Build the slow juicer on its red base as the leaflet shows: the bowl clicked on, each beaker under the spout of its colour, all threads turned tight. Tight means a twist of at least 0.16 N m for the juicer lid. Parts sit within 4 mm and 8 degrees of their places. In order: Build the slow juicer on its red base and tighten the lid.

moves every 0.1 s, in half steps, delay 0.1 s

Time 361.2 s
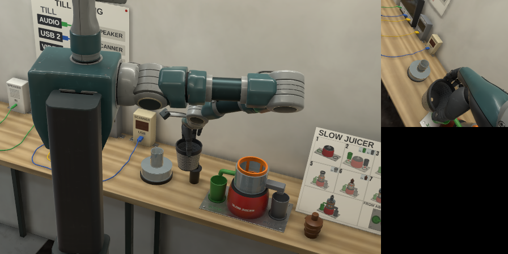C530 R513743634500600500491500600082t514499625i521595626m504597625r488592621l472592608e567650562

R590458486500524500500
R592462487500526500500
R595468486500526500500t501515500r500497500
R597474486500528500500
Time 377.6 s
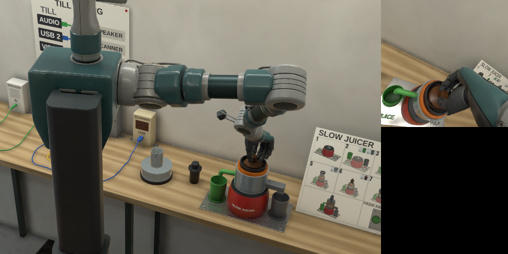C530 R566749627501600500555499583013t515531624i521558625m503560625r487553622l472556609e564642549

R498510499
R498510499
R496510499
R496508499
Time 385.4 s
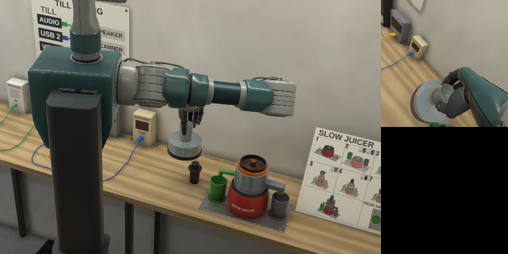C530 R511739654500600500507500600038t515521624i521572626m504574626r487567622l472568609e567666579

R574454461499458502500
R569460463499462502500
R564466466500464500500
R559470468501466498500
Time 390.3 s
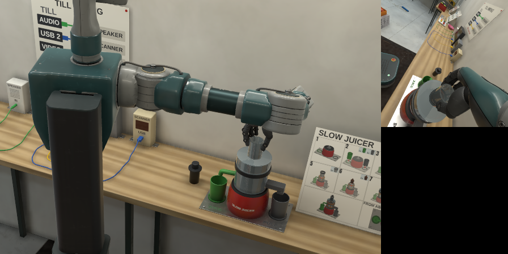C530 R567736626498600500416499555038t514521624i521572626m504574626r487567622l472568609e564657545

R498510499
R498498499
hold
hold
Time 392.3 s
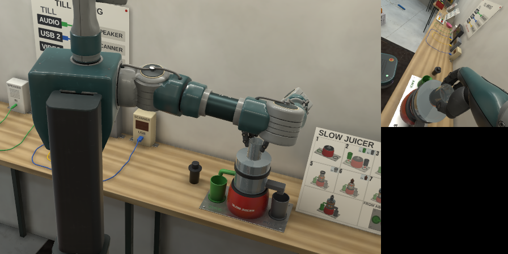C530 R566737626498600500420499560038t514521624i521572626m504574625r487567622l472568609e563663542

R496504501500558500500
R496504501500566500500t505538486i499476492m500483494
R496504501500568500500
R496504501500562500500
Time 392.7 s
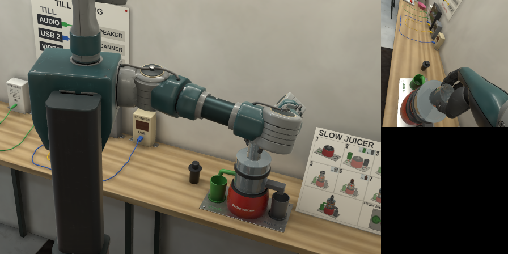C530 R566737627498600501453499588038t514521624i521572625m503574625r487567622l472568609e560663534

R496504499500556500500
R498504499500550500500
R498504499500546500500e498472499
R496504499500542500500
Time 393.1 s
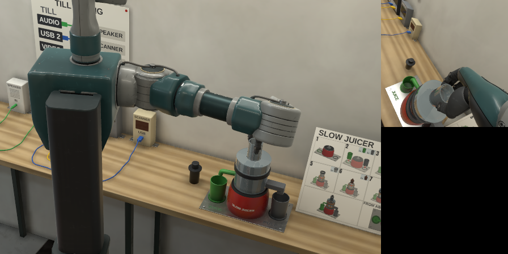C530 R566737627499600501490499599037t515521624i521572625m503574625r487567622l472568609e558656529

R496504499500540500500
R496504499499538502500
R496504499499538502500
R496504499500542500500
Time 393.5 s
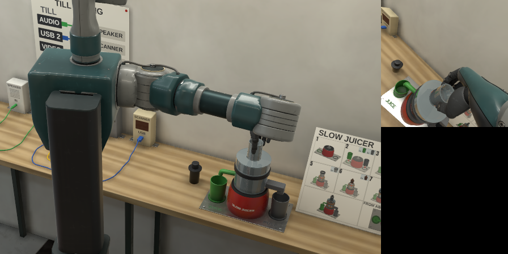C530 R566737627499600502519498598037t515521624i521572625m503574625r487567622l472568609e557652529

R496504501498546499500
R496504501498554499500e497550497
R497504501500560500500
R497504501500570500500
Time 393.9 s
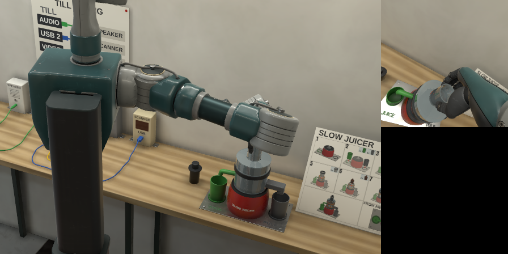C530 R566737628500600502552499586037t515521624i521572625m503574625r487567622l472568609e557660527

R497506501499576502500e518532543
R497506501497582501500
R498504499498584499500e536494583
R500504500498584499500e538472601
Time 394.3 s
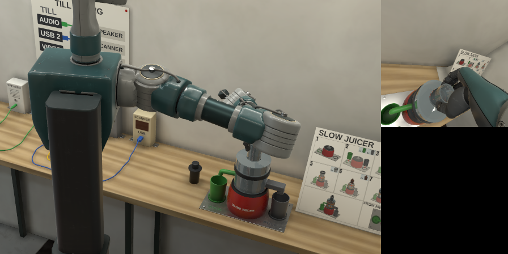C530 R566738628500600502589499545037t515521624i521572625m503574625r487567622l472568609e560667535

R500504500497580501500
R498504499498554499500
R496502499498522499500
R496502499
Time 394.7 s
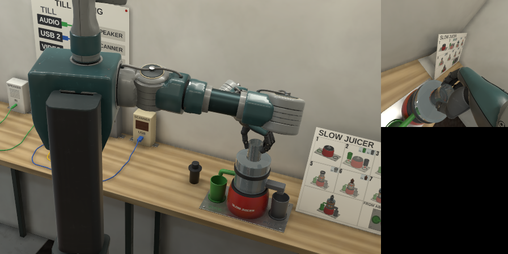C530 R567738628502600502600498500037t515520624i521572625m503574625r487567622l472568609e566663552

Rt503538486
hold
Re502490505
hold
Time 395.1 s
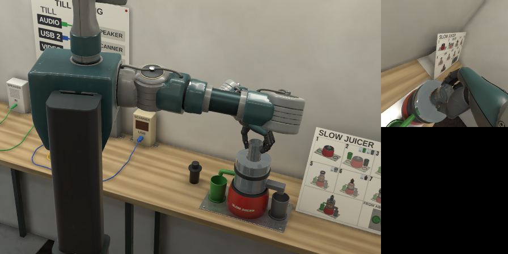C530 R567738628502600501600498500037t515520624i521572625m503574625r487567622l472568609e566663553

Re504482508
hold
hold
hold
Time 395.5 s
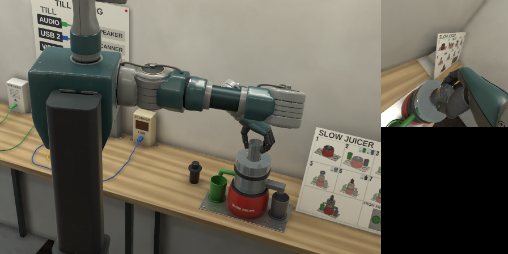C530 R567738628502600501600498500037t515520624i521572625m503574625r487567622l472568609e566659555

hold
hold
R498502499
hold
hold
hold
hold
hold
hold
Rt502538486
hold
hold
R498500499
Re502482511
Re502482511
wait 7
Re504434536
R497500501e502424541
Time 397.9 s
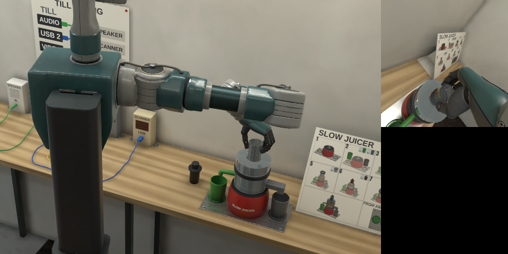C530 R567738628501600501600499500038t515520624i521572625m503574625r487567622l472568609e566660555

R496500501t505540484i499477493m501486496e499510496
hold
R496496499
hold
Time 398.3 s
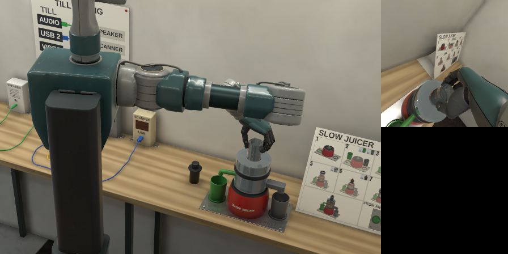C530 R567738628501600501600499500038t515521624i521572625m503574626r487567622l472568609e567658555

hold
hold
hold
hold
Re503490503
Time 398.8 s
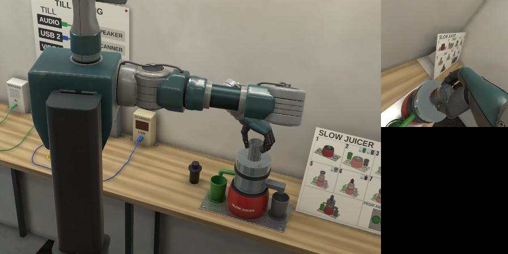C530 R567738628502600501600498500037t515521624i521572625m503574626r487567622l472568609e567658555

hold
Rt503539485
hold
hold
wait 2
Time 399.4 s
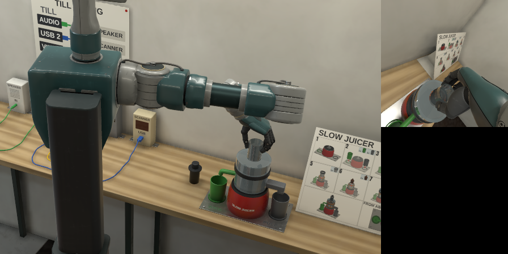C530 R567738628502600501600498500038t515521624i521572625m503574626r487567622l472568609e567657556

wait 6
R498496499
hold
hold
hold
R498496499500494500500
R496496499500478500500
R494496498500460500500
R494496498503442499500
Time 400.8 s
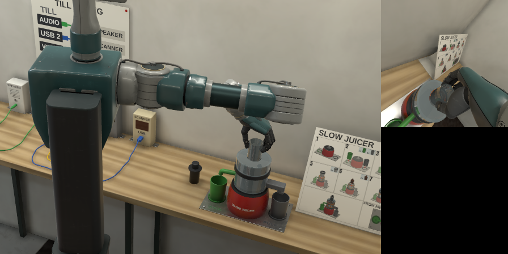C530 R567738629502600501600498507037t515521624i520572625m503574626r487567622l472568609e566657554

R495496496503428499500
R495496496500424500500
R495496496500424500500e476478438
R495496496502426501500
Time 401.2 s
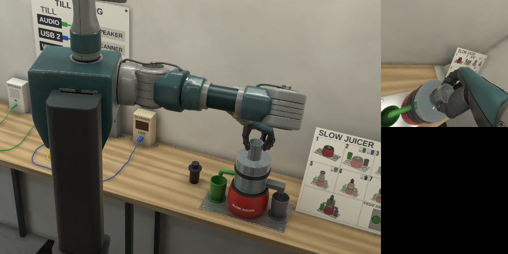C530 R566737628501600501585499553037t515521624i520572625m503574626r487567622l472568609e563653541

R497496497503442499500
R498496499503470499500
hold
hold
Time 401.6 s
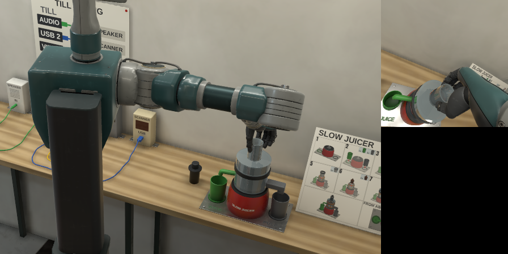C530 R566737628501600502557498582037t515521624i521572626m503574626r487567622l472568609e560648534

hold
Rt502539485
R498498499500500500500e502484511
Re505464521
Re505462527
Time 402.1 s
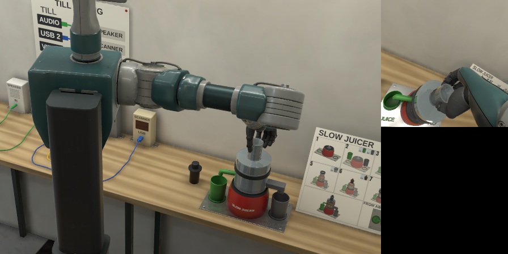C530 R566737628500600502557498582038t515521624i521572626m503574626r487567622l472568609e560647535

Re504466525
Re503468522
R498496499e501468526
Re501468526
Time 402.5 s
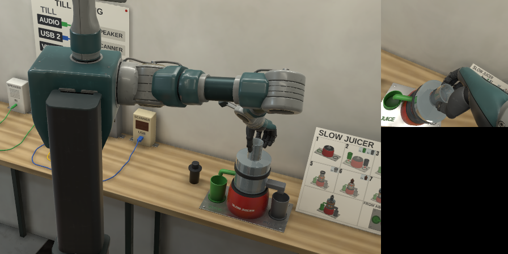C530 R566737628500600502557498582038t515521624i521572626m503574626r487567622l472568609e561640540

Re500470528
Re500470530
Re499472527
Re499474527
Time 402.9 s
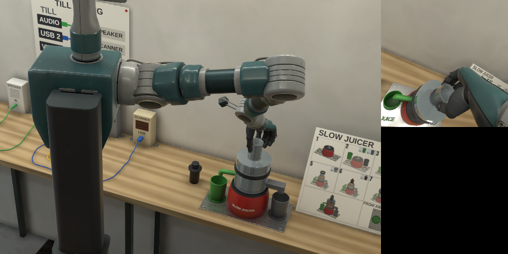C530 R566737628500600502557498582038t515521624i521572626m503574626r487567622l472568609e561633546

Re498474529
Re498474529
hold
hold
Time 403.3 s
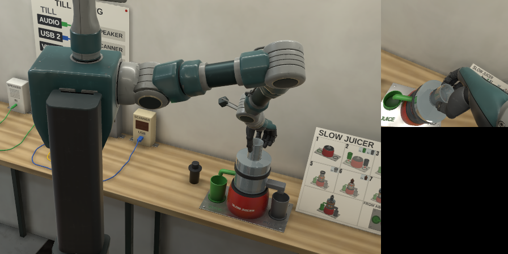C530 R566737628500600502557498582038t515521624i521572626m503574626r487567622l472568609e561627551

R498496499
hold
hold
R498496499500494500500
R498496499500480500500
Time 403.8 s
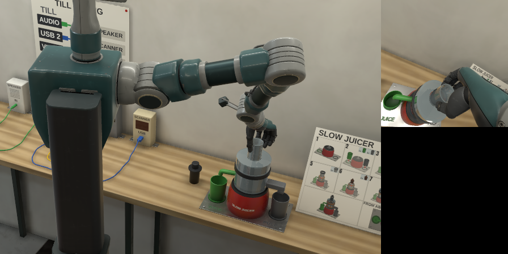C530 R566737628500600502557498582038t515521624i521572626m503574626r487567622l472568609e561627552

R499496497501460498500
R499496497501438498500
R499496497501424498500
R499496497501418498500
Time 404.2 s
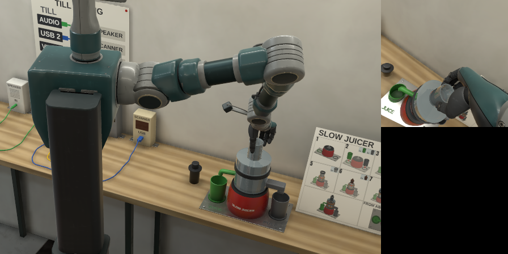C530 R566737627499600502526498597037t515521624i521572626m503574626r487567622l472568609e560625551

R499496497501416498500
R499496497500416500500t501539486m501484495
R501496498500416500500e515536512
R501496498500416500500
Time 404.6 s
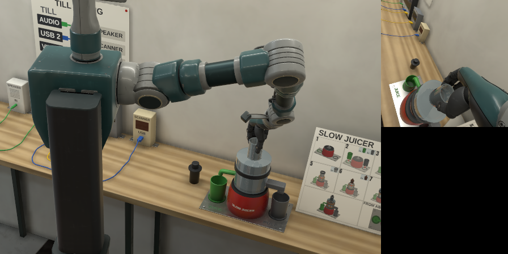C530 R566737627498600501466498594037t515521624i521572626m503574626r487567622l472568609e561627551

R501496498501416498500
R500496500501416498500
R502496501500418500500
R502498501500418500500
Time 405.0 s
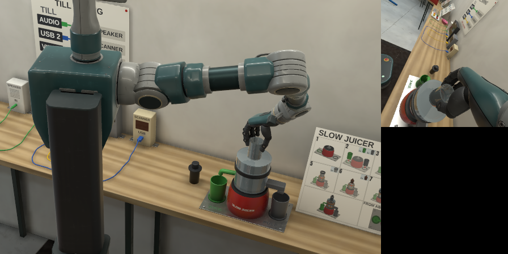C530 R566736626498600500418498557038t514521624i521572625m503574626r487567622l472568609e564636556

R500498500501422498500
R498500499501436498500
R498500499500458500500
R498500499498480499500
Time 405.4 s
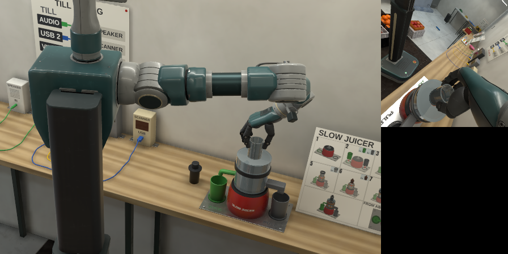C530 R567736626498600500401498511038t513521624i521572625m503574626r487567622l472568609e567646562

hold
hold
hold
R499500497503500499500
R498502495504500499500
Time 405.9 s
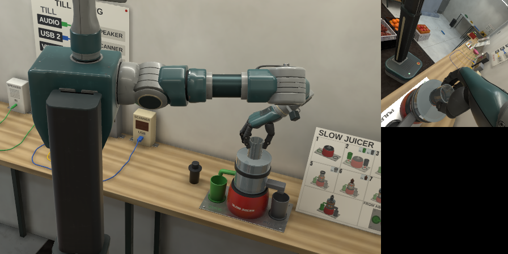C530 R567736626498600499400498506038t513521624i521572625m503574626r487567622l472568609e567648564

R498504495t504539486i500476493
R496506499
R498508499r501494498
R498512499
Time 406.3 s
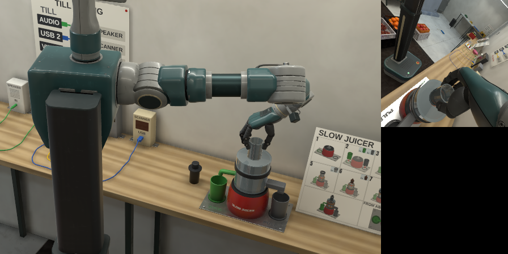C530 R567737626498600501400498506037t514521624i522572626m503574626r487567622l472568609e567648563

R498514499
R498516499m501484494r500498500
R498520499
R499522497
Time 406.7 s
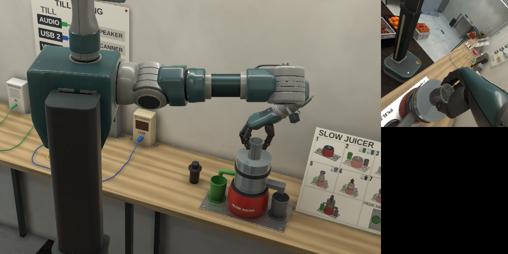C530 R567737626498600501400498506037t514521624i522572625m503574625r487564621l472568609e567648563

R500524500t505540485i498477493m501486496r500499500
R500526500
R499500502500500500500
hold
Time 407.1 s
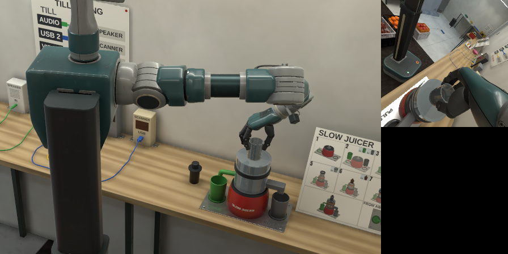C530 R567737626498600501400498506037t514521624i521573625m504575625r487565622l472568609e567649564

Rm501485496r501500500
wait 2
R498504499
hold
R497502497498512499500t504539485r500498499
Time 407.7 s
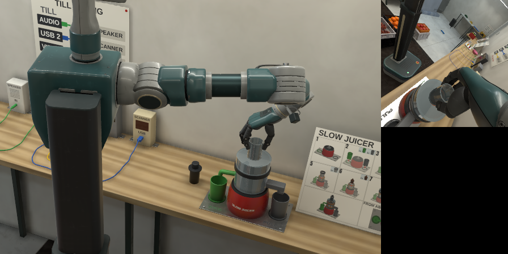C530 R567737626498600501400498506038t515521624i521573625m504575626r488565622l472568609e567648563

R497502497498528499500
R496504499500550500500
R494504498500570500500
R494504498500582500500
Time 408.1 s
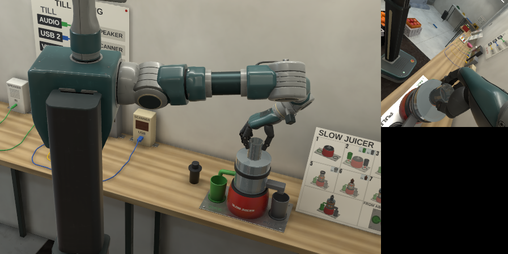C530 R567737626498600501403498525038t515521624i521573625m504575626r488565621l472568609e566643561

R496504501499584502500
R496504501499584502500
R496504501502584501500
R496504501502584501500
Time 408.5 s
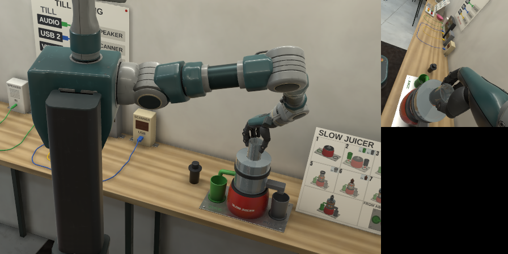C530 R566737626499600501434499575038t515521624i521573625m504575626r488565621l472568609e563632555

R496504501500584500500
R497504501499584502500
R497506501499584502500
R497504501500584500500
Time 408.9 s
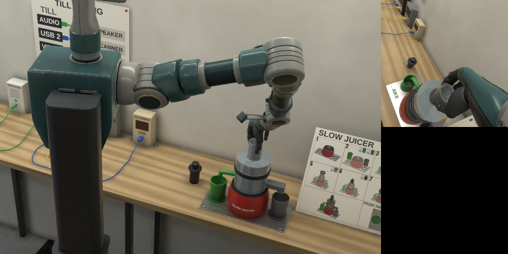C530 R566738627500600502488498599038t515521624i521573625m504575626r488565621l472568609e560626551

R497504501500584500500e504512501
R499506502500584500500
R499506502499584502500
R499504502499584502500
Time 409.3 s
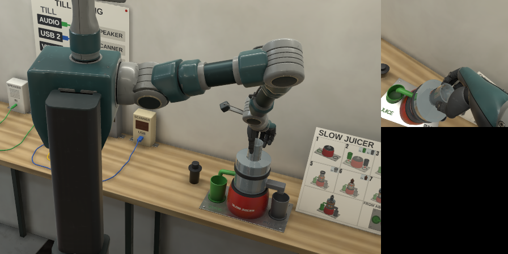C530 R566738627501600501547498588038t515521624i521573626m504575626r488565621l472568609e560628550

R499506502500582500500
R498504499500556500500
R498504499498524499500
hold
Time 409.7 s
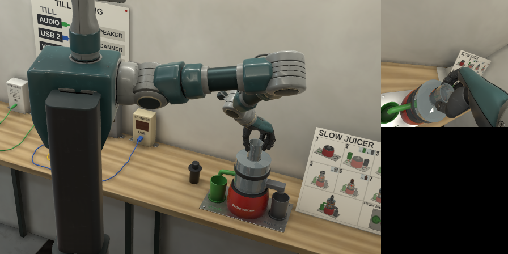C530 R566738628502600501585498552038t516521624i521573626m504575626r488564621l472568609e564636554

Rt502539485
hold
R499504497500512500500
R498504499500528500500
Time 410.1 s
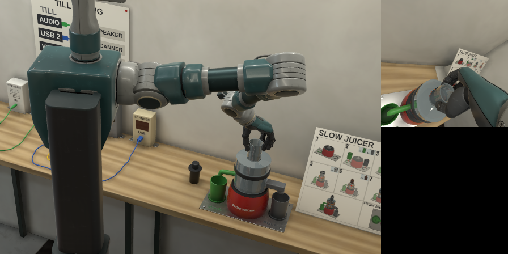C530 R566738628502600500587498550038t515521624i521573625m504575626r488564621l472568609e564637554

R498504499499536502500
R498504499499536502500
R498504499500532500500
R498504499500530500500
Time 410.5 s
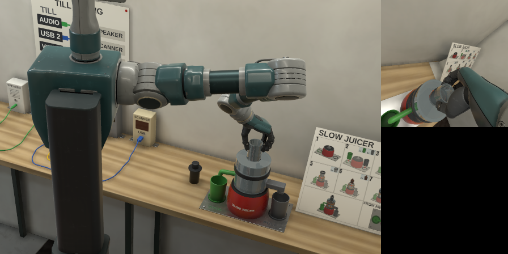C530 R566738628501600500595499530038t515521624i521573625m504575626r488565621l472568609e566641557

R499504497500526500500
R499504497500522500500
R499504497500520500500
R499504497499520502500
